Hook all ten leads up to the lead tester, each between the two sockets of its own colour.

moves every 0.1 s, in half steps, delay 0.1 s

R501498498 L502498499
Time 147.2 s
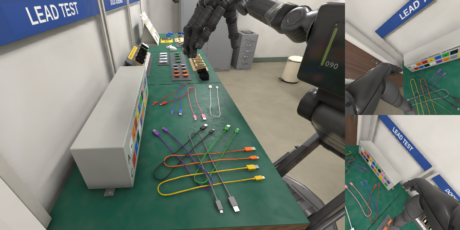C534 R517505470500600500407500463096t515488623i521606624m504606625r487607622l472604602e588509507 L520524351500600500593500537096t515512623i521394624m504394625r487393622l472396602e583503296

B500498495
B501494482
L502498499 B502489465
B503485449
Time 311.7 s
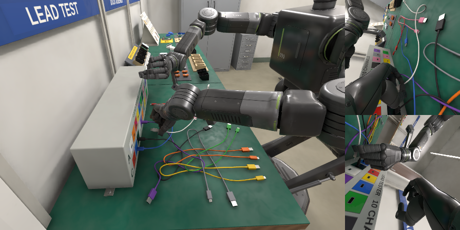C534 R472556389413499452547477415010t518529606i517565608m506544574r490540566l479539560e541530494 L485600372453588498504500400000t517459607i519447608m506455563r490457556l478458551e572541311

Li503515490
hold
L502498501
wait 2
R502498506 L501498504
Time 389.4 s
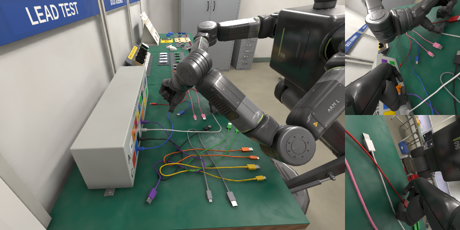C534 R550608412516591463592500538013t517528607i517569607m507544574r490541563l478539559e541542487 L494585385459591499504500400005t518468606i518438608m506457574r490460566l479461559e570581336

R501496502t501510496i502488496m500500497r500500497l501500497 L501498504
R502480501t501510496i502488496r500500497e499484502 L496500520
R502460501500502500500t500508497i501492497m500500497r500500497l501500497e498472507 L488504543
R501450502500508500500t499493503i499505504m500500502r500500502l500500502 L479510569
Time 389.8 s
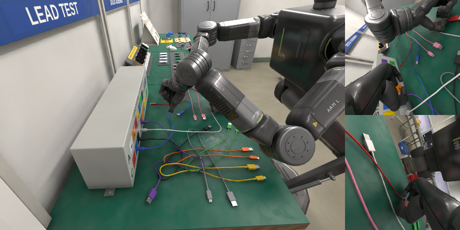C534 R550607412516591463592499538000t518537603i519559604m507544572r490540562l479539557e540541487 L494585386459591499504500400005t518468606i518438608m506457574r490460566l479461559e570581336

R501450504500518500500r500501504l500500502 L473514583
R500452506500528500500 L470516593
R497454511498534501500m500500502r500500502l500500502 L468516595
R490464524498538501500e510476560 L469516597
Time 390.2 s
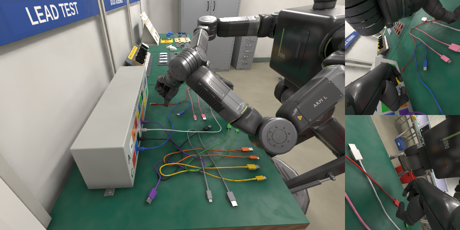C534 R549597412511592461596500527008t517531606i518564608m507544573r490541565l479539558e540536492 L489588402460591498504500400005t518468606i518438608m506457574r490460566l479461559e564580346

R484474536500538500500l500500501e514478567 L469516597e467472550
R478480544500540500500e518484572 L473516590e467462535
R477484547500540500500e520490573 L475514575e471470536
R475484547500540500500e523488570 L480508558
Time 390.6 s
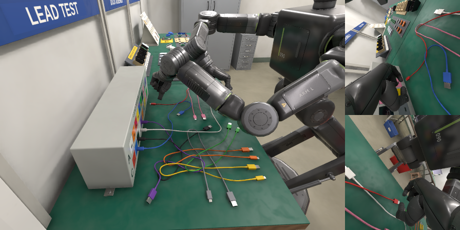C534 R546592418501591459600500501009t517530606i518564608m507544575r490540566l479539560e543532505 L482592420460591498504500400005t518468606i518438608m506457574r490460566l479461559e558575357

R477484547500538500500e527488567 L487506541
R477484547500538500500e530490566 L494502523
R477484547500538500500e531492562
R477484547500540500500e536488562
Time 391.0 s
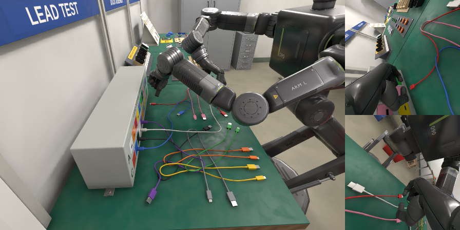C534 R540589428489591461597500474009t517530606i518564608m507544575r490540566l479539560e548529519 L479594430460591498504500400005t518468606i518438608m506457574r490460566l479461559e555573363

R477484547500540500500
R476482545500538500500
R477484547500538500500
R476484545500540500500
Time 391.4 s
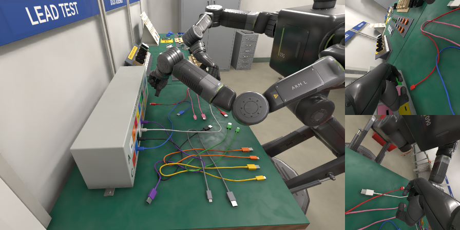C534 R534586437479591465586500449009t517530606i518564608m507544575r490540566l479539560e555527531 L479594430459591498504500400005t518468606i518438608m506457574r490460566l479461559e555573363

R476484545500540500500e537482541
R476484545500540500500e539482540
R476482545500538500500
R476484545500538500500
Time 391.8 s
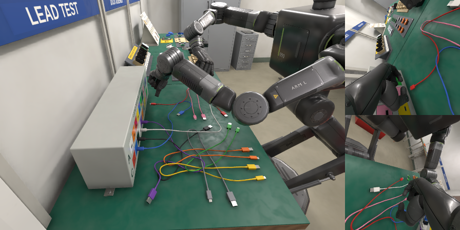C534 R529583447471591472569499427009t517530606i518564608m507544575r490540566l479539560e563524540 L479594430459591498504500400005t518468606i518438608m506457574r490460566l479461559e555573363

R477484547502540501500
R476484545502540501500
R476482545500538500500
R479484542500536500500
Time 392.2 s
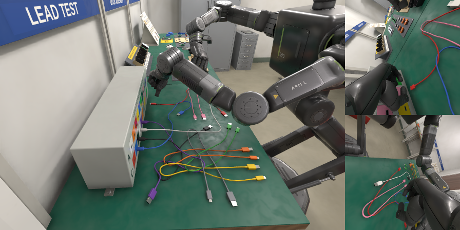C534 R523580457464591481547500412009t517530606i518564608m507544575r490540566l479539560e571523547 L479594430459591498504500400005t518468606i518438608m506457574r490460566l479461559e555573363

R481486539500534500500e529488519
R485488527500526500500
R489490520500518500500
R495492510501510502500 L501496498
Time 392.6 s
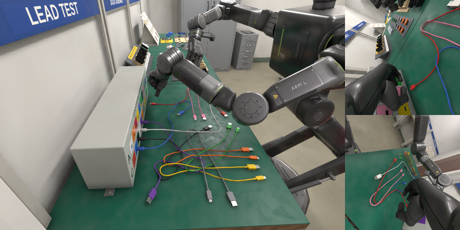C534 R519578465461591489526499403009t517530606i518564608m507544575r490540566l479539560e578521551 L479594430459591498504500400005t518468606i518438608m506457574r490460566l479461559e555573363

hold
hold
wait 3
R503498497 L503498495
hold
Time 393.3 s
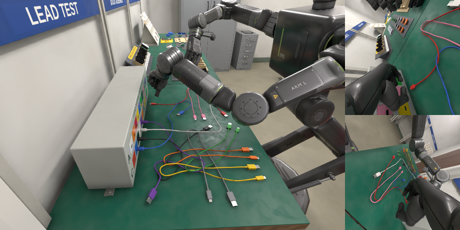C534 R518577467460591491521500402009t517530606i518564608m507544575r490540566l479539560e579521552 L479594430459591498504500400005t518468606i518438608m506457574r490460566l479461559e555573363

R503498495
R503498497
hold
hold
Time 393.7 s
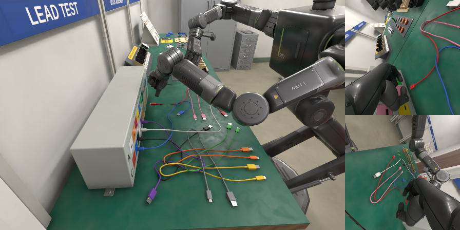C534 R518577466460591491521500402009t517530606i518564608m507544575r490540566l479539560e579521552 L479594429459591498504500400005t518468606i518438608m506457574r490460566l479461559e555573363

L500520500500508500500
R501498498 L498542501500516500500
L496554501500520500500
L496546501502518499500
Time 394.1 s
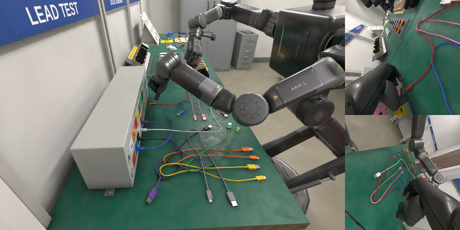C534 R518577466460591491521500402009t517530606i518564608m507544575r490540566l479539560e579521552 L478600430460591501497500400005t518468606i518438608m506457574r490460566l479461559e555574364

L498536501
L502526499500504500500
L502520499
L501516498
